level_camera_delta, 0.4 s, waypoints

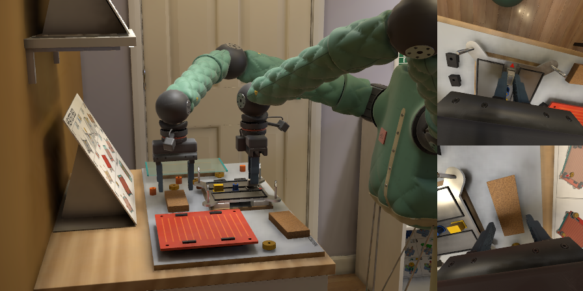R -117 447 1428, 0 100 0, -99 0 -17, 66. L 86 433 1445, 0 100 0, 16 0 -99, 13. Base. Camera 501, 0 23 97, 100 1 0

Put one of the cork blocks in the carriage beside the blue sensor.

R500523500500500500500 L499509500500499500487
